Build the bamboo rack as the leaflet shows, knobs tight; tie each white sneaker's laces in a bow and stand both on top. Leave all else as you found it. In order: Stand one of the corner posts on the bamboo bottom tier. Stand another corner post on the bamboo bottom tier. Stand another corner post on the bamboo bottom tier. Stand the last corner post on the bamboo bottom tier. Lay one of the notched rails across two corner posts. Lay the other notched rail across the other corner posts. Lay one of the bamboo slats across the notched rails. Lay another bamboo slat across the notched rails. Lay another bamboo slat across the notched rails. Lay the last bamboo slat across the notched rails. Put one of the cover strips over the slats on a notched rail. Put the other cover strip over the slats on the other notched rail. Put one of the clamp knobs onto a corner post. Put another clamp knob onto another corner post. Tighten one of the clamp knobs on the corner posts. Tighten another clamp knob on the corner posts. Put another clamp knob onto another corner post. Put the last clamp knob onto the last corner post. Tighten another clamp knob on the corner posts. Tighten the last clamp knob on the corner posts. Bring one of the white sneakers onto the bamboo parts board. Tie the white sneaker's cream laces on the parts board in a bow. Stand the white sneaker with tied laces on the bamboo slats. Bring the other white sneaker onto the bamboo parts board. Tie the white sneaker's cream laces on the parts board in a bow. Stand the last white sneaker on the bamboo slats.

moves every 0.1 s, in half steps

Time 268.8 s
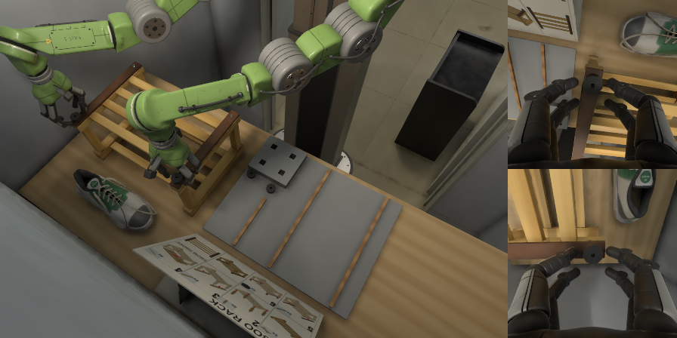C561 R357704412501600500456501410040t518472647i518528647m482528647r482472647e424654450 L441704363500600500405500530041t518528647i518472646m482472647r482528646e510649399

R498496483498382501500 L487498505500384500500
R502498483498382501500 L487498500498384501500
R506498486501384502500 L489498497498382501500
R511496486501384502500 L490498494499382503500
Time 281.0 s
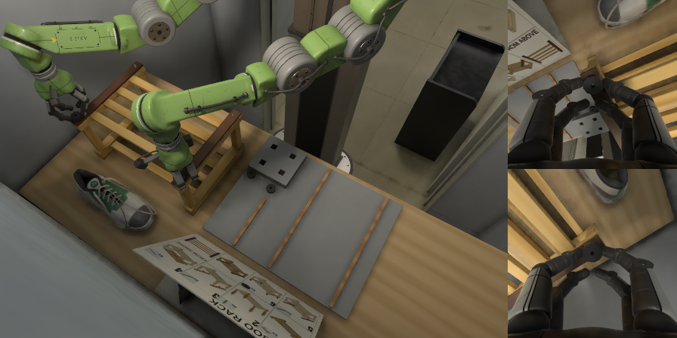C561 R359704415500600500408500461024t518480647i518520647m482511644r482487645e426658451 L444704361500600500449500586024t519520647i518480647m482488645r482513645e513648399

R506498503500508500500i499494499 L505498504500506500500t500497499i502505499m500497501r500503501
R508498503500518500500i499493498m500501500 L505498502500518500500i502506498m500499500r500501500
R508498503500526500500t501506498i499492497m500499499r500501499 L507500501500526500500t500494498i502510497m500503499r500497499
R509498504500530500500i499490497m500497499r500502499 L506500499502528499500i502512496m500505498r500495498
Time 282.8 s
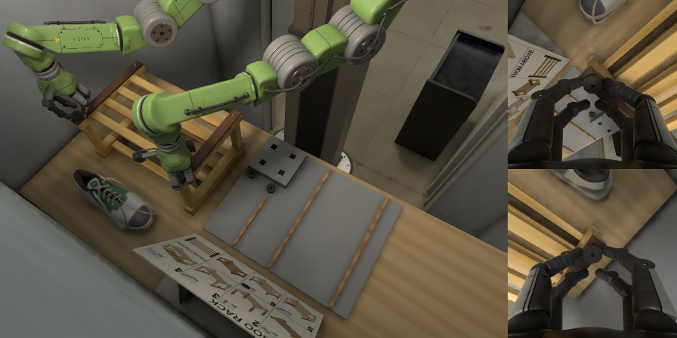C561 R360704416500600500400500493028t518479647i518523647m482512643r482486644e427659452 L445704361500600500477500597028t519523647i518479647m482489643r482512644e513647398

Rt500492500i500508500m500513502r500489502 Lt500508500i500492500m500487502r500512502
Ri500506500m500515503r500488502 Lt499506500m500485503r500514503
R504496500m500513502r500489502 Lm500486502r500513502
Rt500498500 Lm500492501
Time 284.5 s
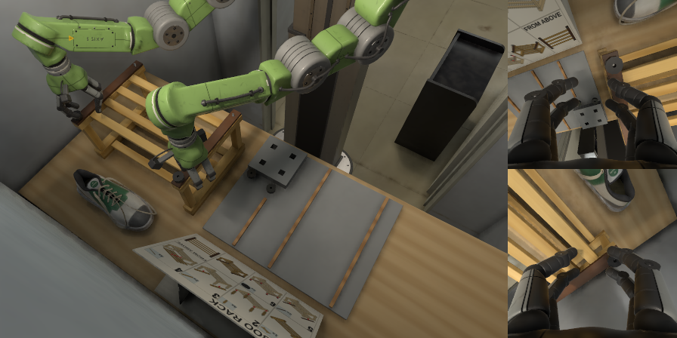C561 R374697412500600500406500465043t518471647i518530647m482529646r482471646e436662451 L456696358499600500433500574043t518530647i518471647m482471647r482529646e521649399

R613498471502440499500 L575500488500404500500
R611498472502438499500 L572504487500404500500
R609498471501438497500 L571510488501404497500
R609500471501438497500 L572514487501404497500
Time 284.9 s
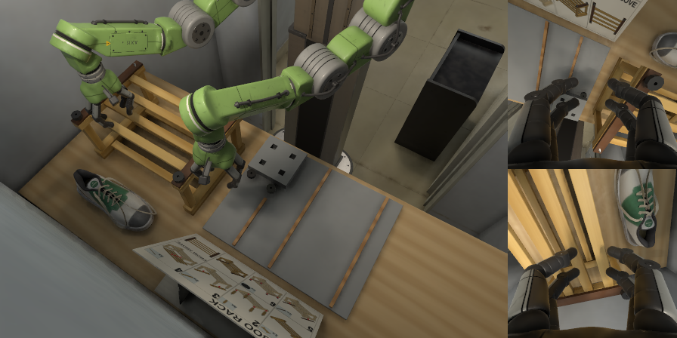C561 R397696405499600500430499428043t518471647i518530647m482529646r482471646e451662453 L471697355499600500401499513043t518530647i518471647m482471647r482529646e531656401

R609500471501440497500 L572518487500404500500
R611498470501440497500 L573520489500404500500
R612498469501438497500 L573518489502406499500
R612498469499438498500 L572516487501406497500
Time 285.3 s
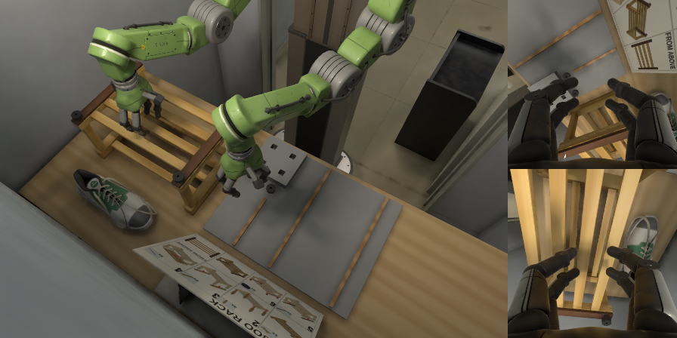C561 R419696398499600500467500405043t518471647i518530647m482529646r482471646e464661455 L486701352499600500416499446043t518530647i518471647m482471647r482529646e540663403

R611500470499438498500 L572516487499406498500
R609500471501438497500 L571514488500404500500
R610500473502440499500 L571514488502404499500
R610498473500440500500 L571512488502406499500
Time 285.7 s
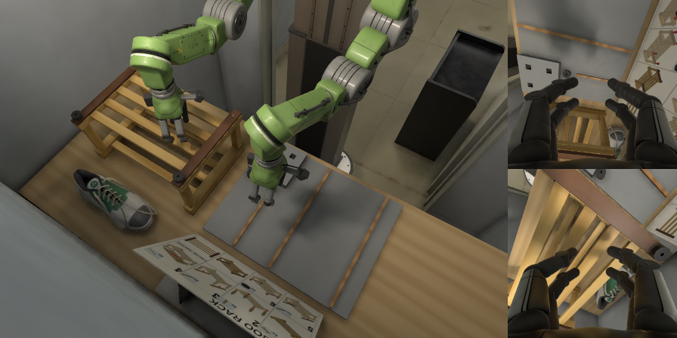C561 R439696392500600500506500400043t518471647i518530647m482529646r482471646e473661457 L499704350499600500463499407043t518530647i518471647m482471647r482529646e547669405

R607498472499440498500 L571512490499406498500
R607498472501440497500 L570510491499406498500
R607500472501440497500 L569512489502406499500
R607498472499440498500 L571510488500406500500
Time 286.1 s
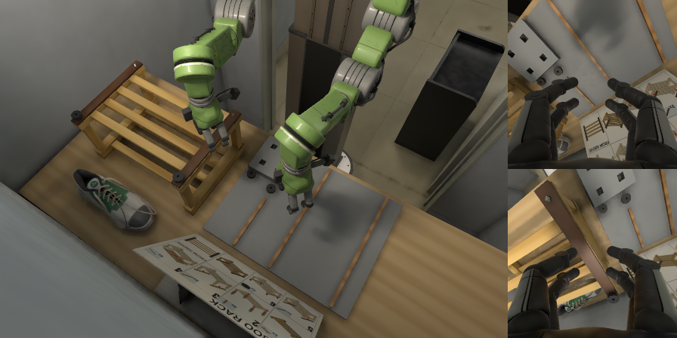C561 R465696384499600501553501415043t518471647i518530647m482529646r482471646e479660455 L516707346499600500539500408043t518530647i518471647m482471647r482529646e554672407

R607498472499440498500 L571510488499406498500
R595514478499446498500 L569510489499406498500
R570546491499460498500 L569508489500406500500
R538578503499476498500 L553506493500428500500
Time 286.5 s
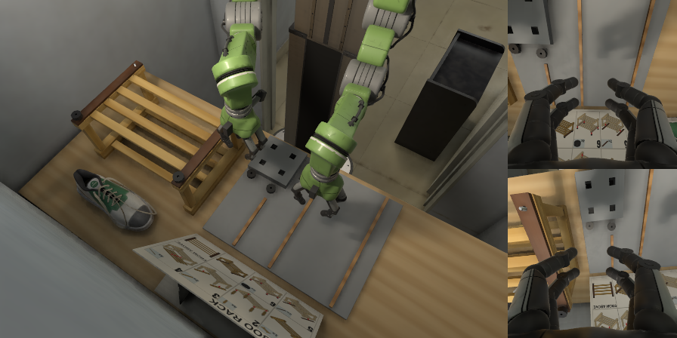C561 R484700379499600501581501441043t518471647i518530647m482530646r482471646e485662452 L530709343499600500589501454043t518530647i518471647m482471647r482529646e559675410

R509596513 L524502499501466497500
R492606520 L504500503501492497500
R485608519
R486602516497500499500
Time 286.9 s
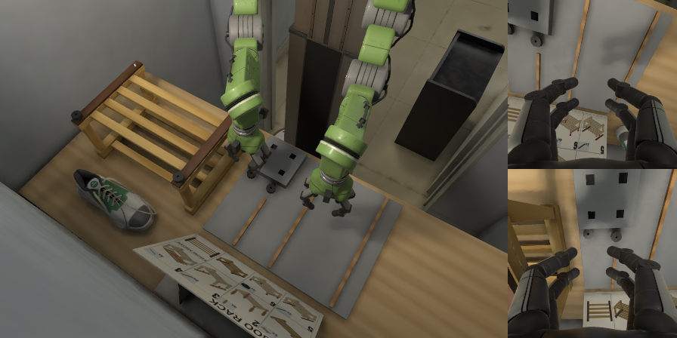C561 R485722382500600501583501445043t518471647i518530647m482530646r482471646e485675457 L534709343500600500595500468043t518530647i518471647m482471647r482529646e560674410

R487590514
R489566510
R494530505
hold
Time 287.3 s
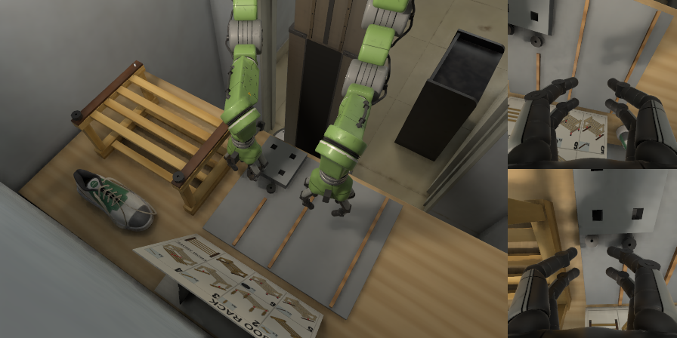C561 R483736383500600500583500445043t518471647i518530647m482530646r482471646e485680460 L533709343500600500595500468043t518530647i518471647m482471647r482529646e560674410

hold
hold
hold
L499498503
R496500502 L497498504
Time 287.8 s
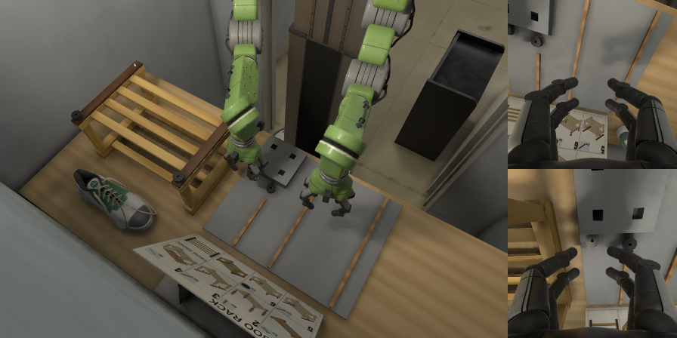C561 R483736383500600500583500445043t518471647i518530647m482530646r482471646e484681460 L533709343500600500595500468043t518530647i518471647m482471647r482529646e560674410

hold
R497498504
hold
hold
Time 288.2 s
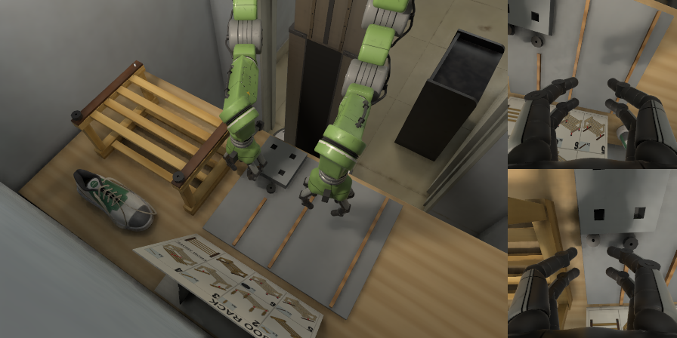C561 R482736384500600500583500445043t518471647i518530647m482530646r482471646e484681460 L533709343500600500595500468043t518530647i518471647m482471647r482529646e560674410

R501520502 L499500503
R503540501
R504554503
R504554503
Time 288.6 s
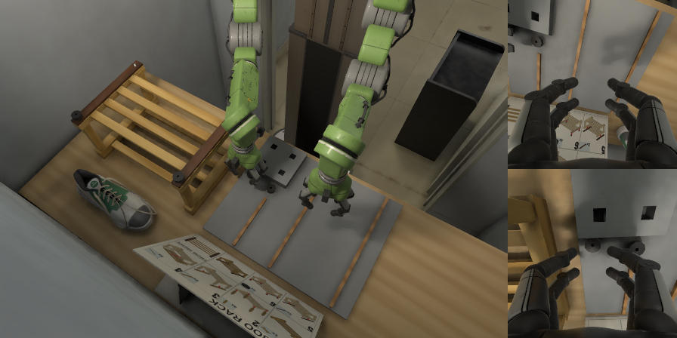C561 R482743383500600500583500445043t518471647i518530647m482530646r482471646e484682460 L533710343500600500595500468043t518530647i518471647m482471647r482529646e559675410

R502548504
R502534504
R501518502
hold
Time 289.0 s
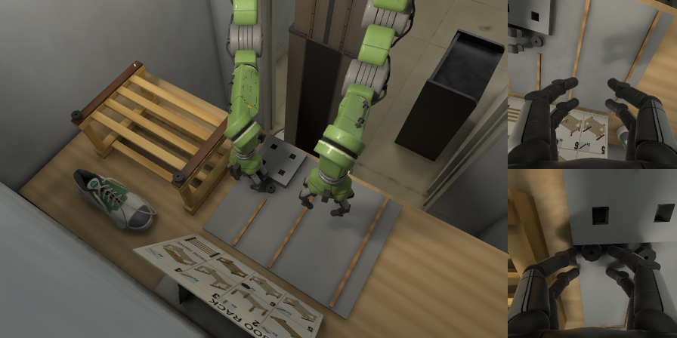C561 R483751383500600500583500445043t518471647i518530647m482530646r482471646e485684460 L533710343500600500595500468043t518530647i518471647m482471647r482529646e560675410

hold
hold
Rt500505500i500494499m500495500r500505500
Rm500490500r500510500
Rt500505500i500494500r500505500
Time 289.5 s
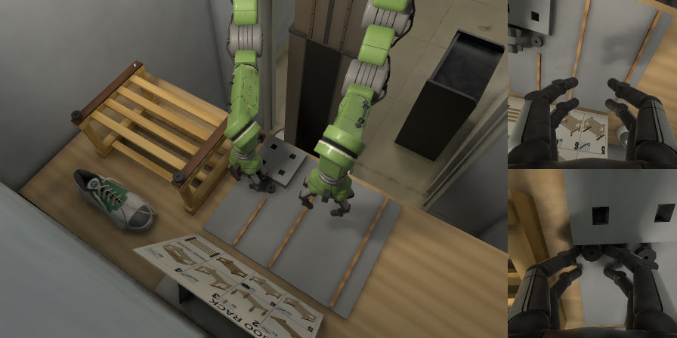C561 R483751383500600500583500445034t518475647i518525646m482523646r482477647e485684461 L533710343500600500595500468043t518530647i518471647m482471647r482529646e560675410

Rt500505500i500495500m500496500r500505500
Rt500505500i500495500m500497500r500503500
Rt500502499i500497499r500503499
Rt500507498i500489497m500488497r500511497
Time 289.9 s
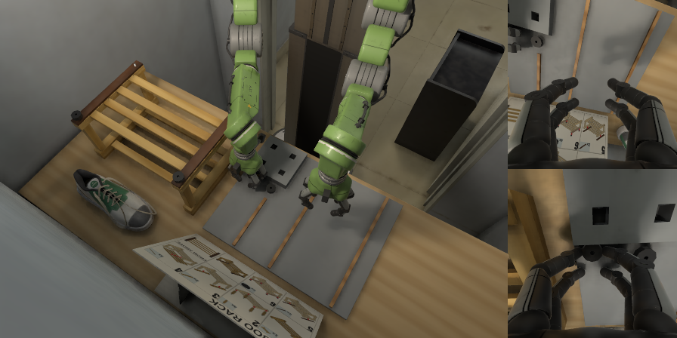C561 R483751383500600500583500445026t518479646i518521646m482519646r482481646e485684461 L533710343500600500595500468043t518530647i518471647m482471647r482529646e560675410

Rt500513495i500481493m500480493r500519493
Rt500516494i500478491m500479491r500521491
Rt500513495i500481493m500489495r500511495
R499486503t500511496i500484495m500497499r500503499
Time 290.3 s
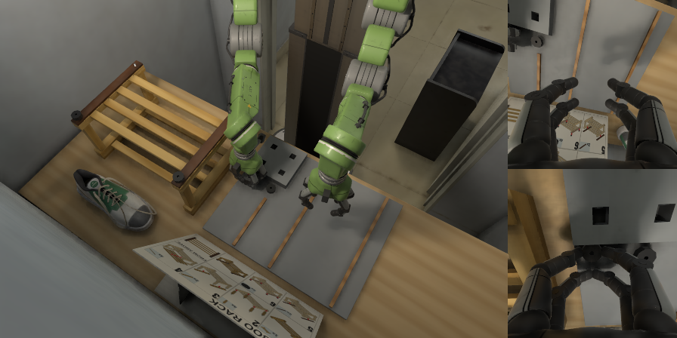C561 R483750383500600500583500445023t518481646i518519646m482505642r482494642e485684461 L533710343500600500595500468043t518530647i518471647m482471647r482529646e560675410

R499466503t500508498i500488497m500501501r500499501
R499446503t500507499i500491498m500503502r500497502
R501436502t500505499i500493498m500505502r500496502
R502432499t500504499i500495498m500505502r500495502
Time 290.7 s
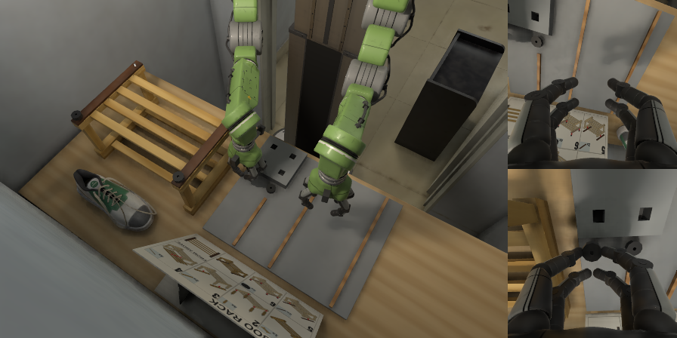C561 R483739384500600499583500445024t518480647i518520647m482509644r482490644e485682461 L533710343500600500595500468043t518530647i518471647m482471647r482529646e560675410

R503422492t500503499i500496499m500505502r500495502
R504412487i500496499m500505502r500495502
R504398482t500502499i500497499
R501390484m500503501r500497501
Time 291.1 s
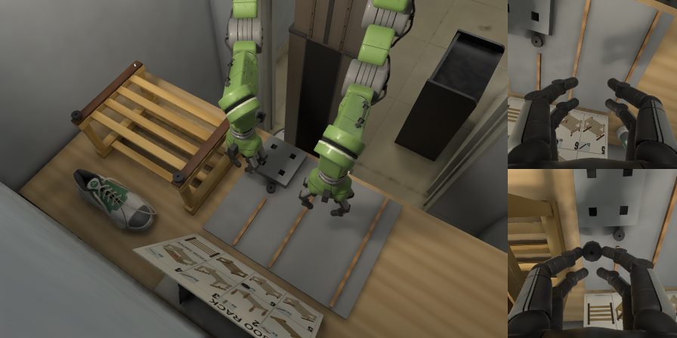C561 R483720380500600499583499445025t518480647i518521647m482514646r482485646e485677457 L533710343500600500595500468043t518530647i518471647m482471647r482529646e560675410

R500388487i500497499
R493390490i500498499m500502500r500498500
R483394498
R460420514i500497500m500500499
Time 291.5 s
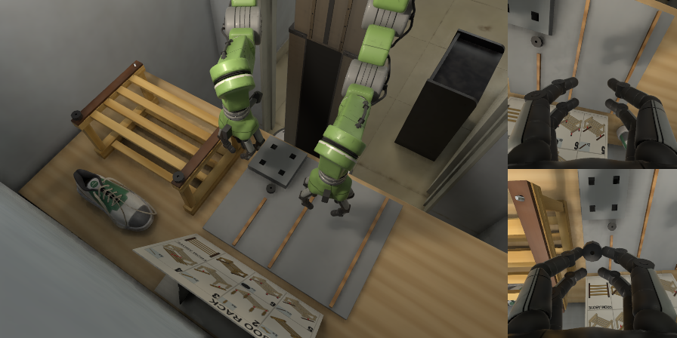C561 R481698379500600499583499445025t518480647i518521646m482516646r482483646e484664452 L533710343500600500595500468043t518530647i518471647m482471647r482529646e560675410

R428460535t500504499i500493498m500497499r500503499
R405492547t500506498i500490497m500494498r500506498 L491502509
R395502545r500506498e474478533 L478512518e499506512
R392504540i500492498 L460526532e498512517
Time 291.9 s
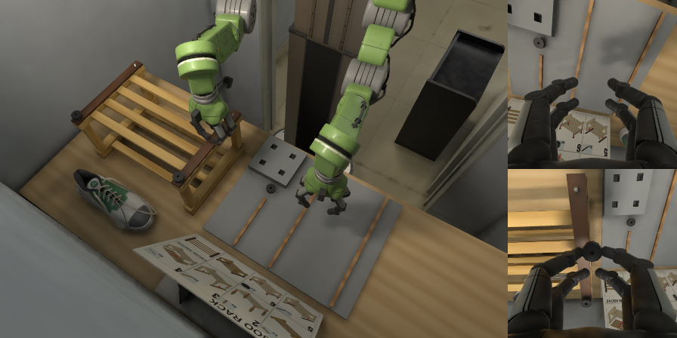C561 R461695387501600499583499445024t518480646i518520646m482511644r482488644e479659458 L530711345500600500595500468043t518530647i518471647m482471647r482529646e559675411

R390504536t500505499i500493498m500500501r500500501e485492510 L447538541e498514526
R393504537t500504499i500494499m500502501r500498501e472498508 L437548548e498520526
R395500541t500503499i500495499m500503501r500497501e473490509 L434548550e497522524
R400502550t500502499i500496499m500503501r500497501 L432550551
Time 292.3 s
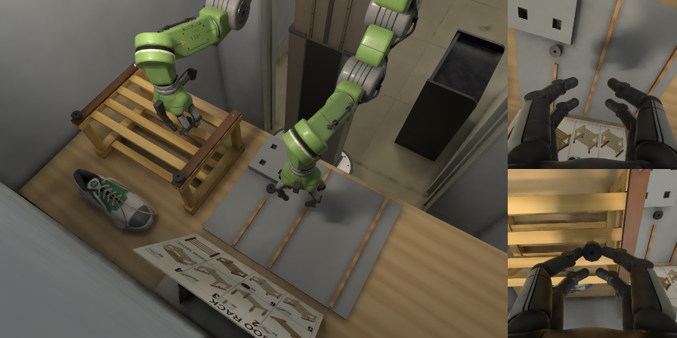C561 R439696396501600500583499445025t518480647i518521647m482513645r482487645e474657461 L517722355501600500595499468043t518530647i518471647m482471647r482529646e559679416

R404502559i500497499m500503501r500497501 L433548553499500503500
R407502564r500497501e478506514 L433548553e497516511
R412502570 L436548551
R416502573i500496499r500499500 L444542545
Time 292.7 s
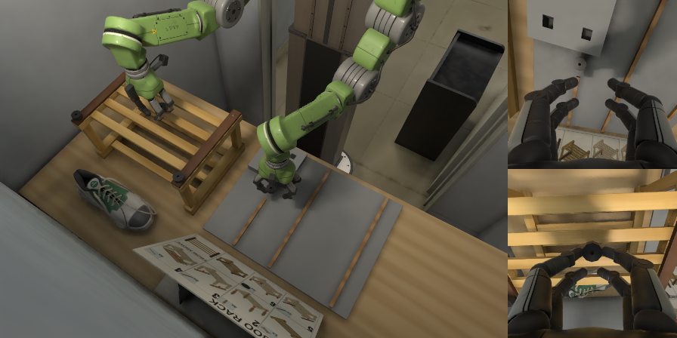C561 R420697410501600499583499445025t518480646i518521647m482515646r482484646e469657465 L503732366501600500595499468043t518530647i518471647m482471647r482529646e557683419

R420502575t500503499i500495498m500499499r500502499 L455532535
R424500580t500504499i500494498m500498499r500503499 L472520524
R426500583i500493498m500497499 L489508510
R430502586t500505499i500493498m500497499r500503499 L499502503
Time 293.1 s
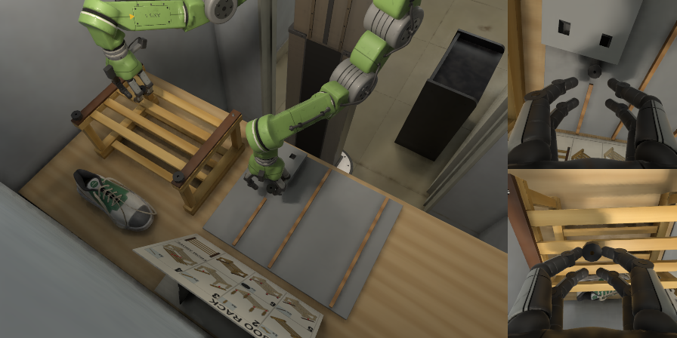C561 R403697427501600499583499445024t518480646i518520646m482513645r482486645e465656469 L498736370500600500595500468043t518530647i518471647m482471647r482529646e556685419

R432502587
R435502588m500499500r500501500 L503498501
R439502590t500504499i500495499m500502501r500499501
R455502584t500503499i500496499m500503501r500497501
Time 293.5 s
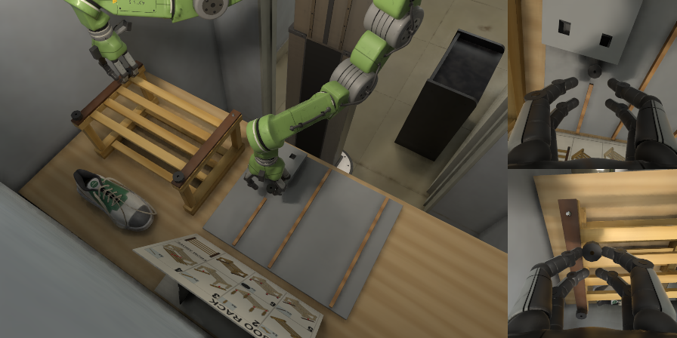C561 R391698444501600499583499445024t518480647i518520646m482512645r482487645e460655473 L498736370500600500595500468043t518530647i518471647m482471647r482529646e556685419

R478500575t500502499i500497499m500503501e496512518 Le499498498
R497498551m500503501r500497501
R503498523
Rm500501500r500499500
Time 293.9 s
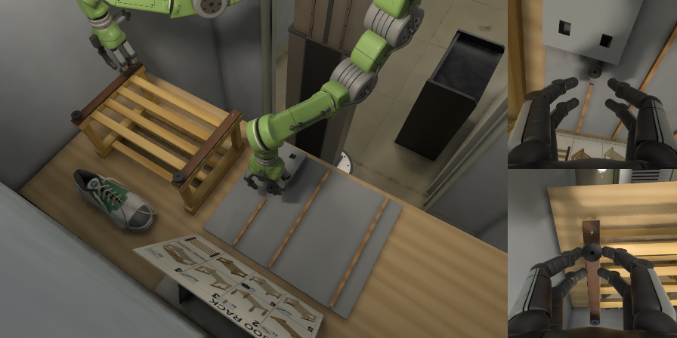C561 R388698455500600499583499445025t518480647i518521646m482515646r482484646e460657476 L498736370500600500595500468043t518530647i518471647m482471647r482529646e556684419

R504500498503500501500t500504499i500495499m500499499r500501499
Ri500494499m500498499r500502499
R503498501t500505499i500493498m500497499r500503499
Rm500497499r500503499
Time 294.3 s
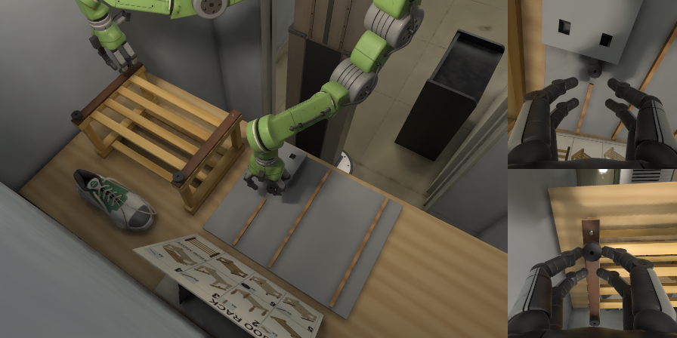C561 R388698455500600500583500445024t518480647i518520647m482513645r482486645e460657476 L498736370500600500595500468043t518530647i518471647m482471647r482529646e556684419

Rm500498500
Rt500503499i500495499m500500501r500500501 L504500500
Ri500496499m500502501r500498501 L504500500
Rt500502499i500497499m500503501r500497501
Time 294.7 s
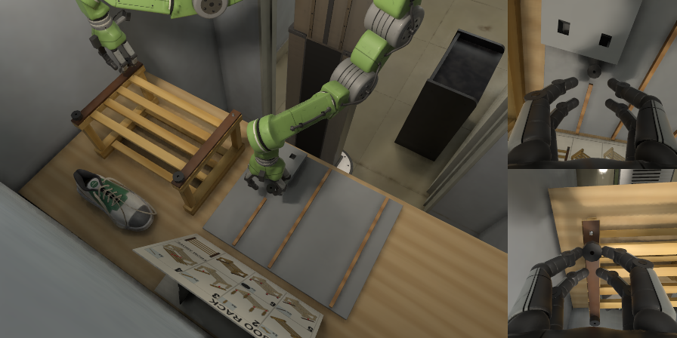C561 R389698455500600500583500445025t518480647i518521647m482514646r482486646e460657476 L498736370500600500595500468043t518530647i518471647m482471647r482529646e556684419

hold
Ri500497499m500502500r500498500
Ri500498499m500502500r500498500 L503502501
Ri500496499m500501500r500499500 L505518502
Rt500504499i500494498m500497499r500503499 L507536501
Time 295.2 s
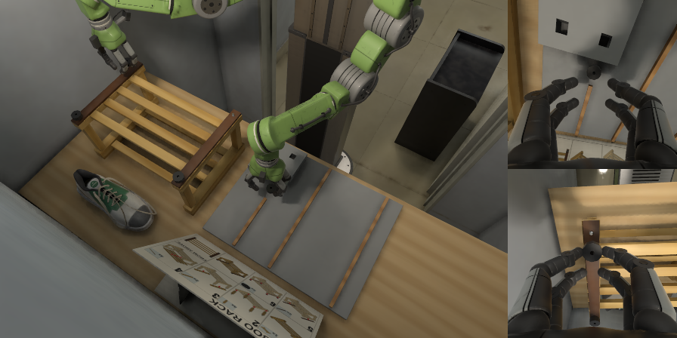C561 R389698455500600500583500445025t518480646i518521647m482516646r482484646e460657476 L498739370500600500595500468043t518530647i518471647m482471647r482529646e557685419

Rt500506498i500491497m500494498r500506498 L506550503
Rt500507498i500490497m500494498r500506498 L506552503
Rt500506498i500491498 L505546502
Rt500505499i500493498m500499500r500501500 L504534500
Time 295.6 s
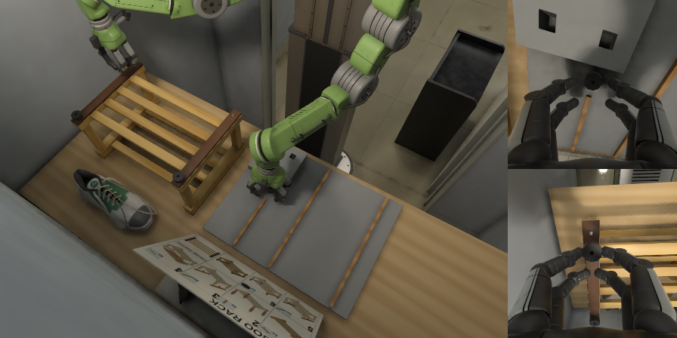C561 R389698455500600500583500445024t518480646i518520646m482510644r482489644e460657476 L499749370500600501595500468043t518530647i518471647m482471647r482529646e557687420

Rt500504499i500494499m500502501r500498501 L503518501
Rt500503500i500495499m500504502r500496502
Ri500496499m500504501r500496501
Rt500502499i500497499m500504501r500496501
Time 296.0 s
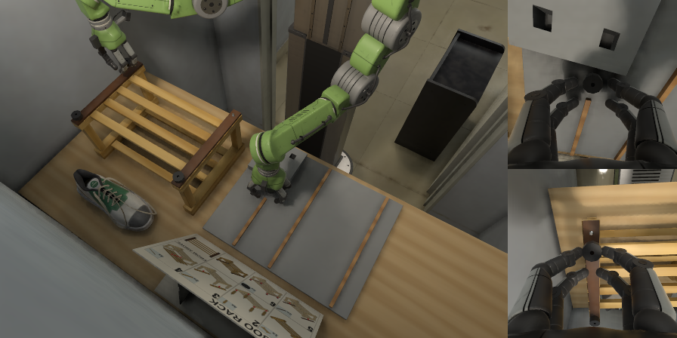C561 R389698455500600500583500445025t518480647i518520647m482513645r482486645e460657476 L499751370500600500595500468043t518530647i518471647m482471647r482529646e558687420

Lt500497500i500503500m500503500r500498500
Ri500498499m500502501r500498501 Lt500491500i500506500m500505500r500492500
Rt500502500 Lt500495500m500505500r500490500
Rt500503500i500495499m500499500r500501500 Lt500495500i500506500m500505500r500495500
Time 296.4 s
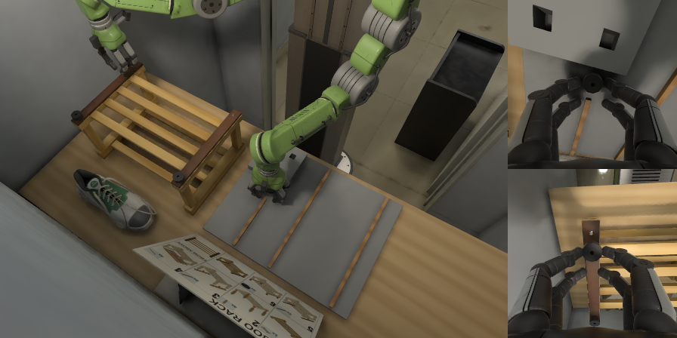C561 R389698455500600500583500445025t518480647i518521647m482516646r482483646e460657476 L499750370500600500595500468031t518523647i518476647m482475647r482522646e558687420

Rt500504499i500494499m500497499r500503499 Lt500496500i500506500m500505500r500496500
Lt500499500i500502500m500501500r500499500
Rt500503499i500496499m500499500r500501500 Lt500494498i500508497m500508498r500491498
Rm500501500r500499500 Lt500488495i500517493m500516494r500483494
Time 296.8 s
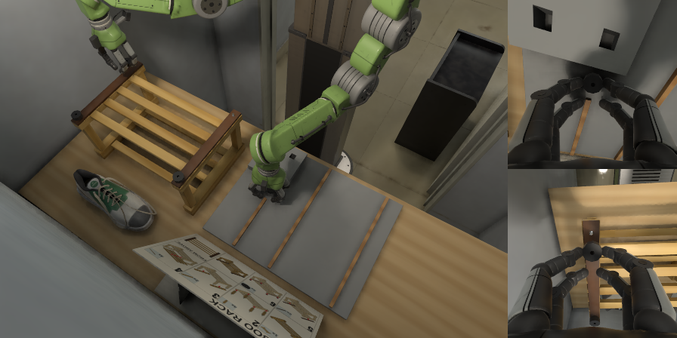C561 R389698455500600500583500445025t518480647i518521647m482514646r482486646e460657476 L499750370500600500595500468025t518521646i518479646m482481646r482517646e558687420

Lt500484493i500522490m500521491r500479491
Rt500502499i500497499m500502500r500498500 Lt500486494i500520492m500513494r500486494
L504496500t500488496i500518494m500509497r500496499
L504478500t500489497i500516495m500504499r500503502
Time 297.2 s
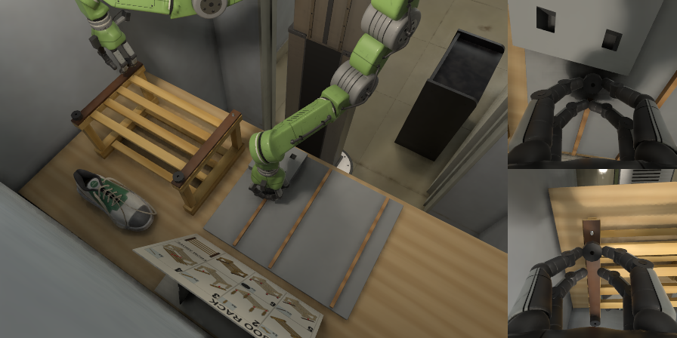C561 R388698455500600500583500445025t518480647i518521647m482515646r482484646e460657476 L499750370500600500595500468023t518520646i518480646m482488643r482502640e558687420

L504456500t500490497i500515495m500503499r500504502
Rt500504499i500495499m500498500r500502500 L503442501t500493498i500510497m500499500r500506503
Ri500494498m500497499r500503499 L503436501t500494498i500509497m500498501r500506502
Rt500505499i500493498 L500426500t500495498i500508498m500496501r500506502
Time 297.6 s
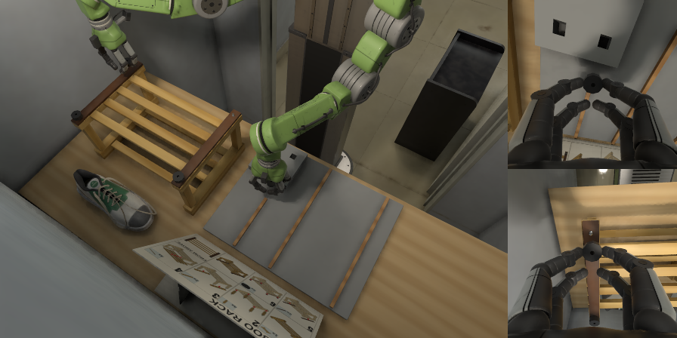C561 R389698455500600500583500445024t518480647i518521647m482514645r482486645e460657476 L499738370499600500595501468024t518520646i518480646m482489643r482509643e558685420

Rt500504499i500494498m500499500r500501500 L499416498i500507498m500496501
Rt500503499i500495499m500501501r500499501 L498404496t500495498i500506498r500503501
Ri500496499r500498501 L495396496t500493498i500510497m500501500r500499500
R503498501t500502499m500502500 L495392494t500491497i500513495m500505498r500495498
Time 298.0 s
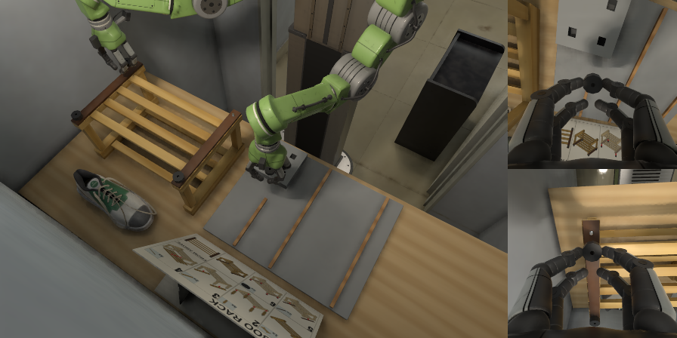C561 R388698455500600500583500445025t518480647i518521647m482514646r482485646e460657476 L498717369499600500595501468025t518520646i518480646m482487644r482511644e555679418

Ri500497499 L493390495t500489496i500516494m500507497r500492497
Rr500499500 L486394507499502498500t500490497i500515495m500505498r500495498
Rt500502500m500501501 L472408524499506498500t500489496m500503499r500497499
Rt500503499i500495499m500499500r500501500 L454442551501510497500t500490497i500514496m500501500r500499500
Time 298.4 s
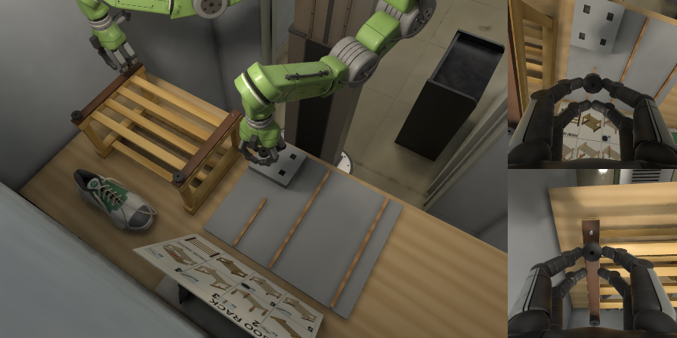C561 R389698455500600500583500445025t518479647i518521647m482516646r482484646e460657476 L493697372500600499594500465024t518520646i518480646m482492642r482506642e551664416

Rt500504499i500494498m500498499r500502499 L440478571502514499500t500492498i500511498m500498502r500503502e480464510
Ri500495499m500498500r500501500 L432500582500518500500t500494498i500509498m500496502r500505502e477490512
Rt500503499i500496499m500499500 L430506583501520502500m500496502e472500510
Rm500501500r500499500 L432510582501518502500t500495499i500508498m500496502r500504502e471500513
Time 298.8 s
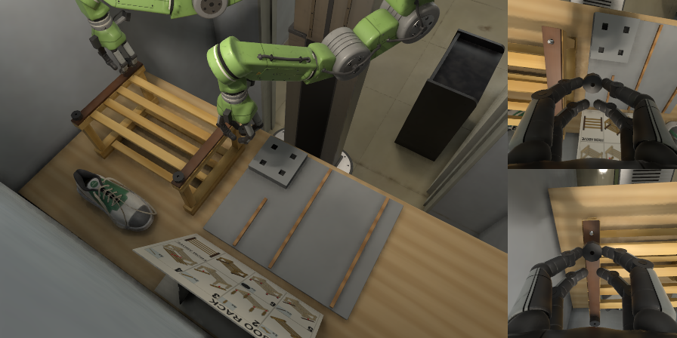C561 R388699455500600500583500445025t518480647i518521647m482514646r482485646e460657476 L479697389501600499588499453025t518520646i518480647m482488644r482510644e546660418

Ri500497499m500501500r500499500 L435508579501518502500t500496499i500506498m500496501r500503501e469494514
Rt500502499m500502500 L447506568501514502500m500496501r500503501e470496511
Rt500502500r500499501 L461504551501510502500t500497499i500505499r500503501e475502508
L481502528501506502500i500504499m500497501r500503501e487504505
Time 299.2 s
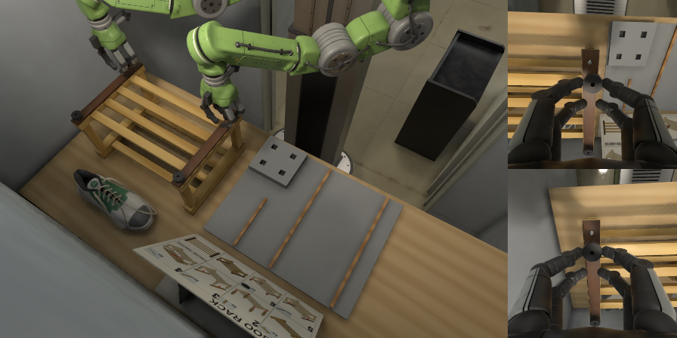C561 R388699455500600500583500445025t518480647i518521647m482516646r482484646e460656476 L469698402501600499584498446025t518520647i518479647m482484645r482514645e540659421

Rt500504499i500494498m500498499r500502499 L496500509t500496499i500505498m500499500r500501500e496502502
Ri500495499m500498500r500502499 L503500501i500506498e502502499
Rt500503499i500496499m500499500r500501499 L504500500501500502500m500501500e502502499
Rr500499500
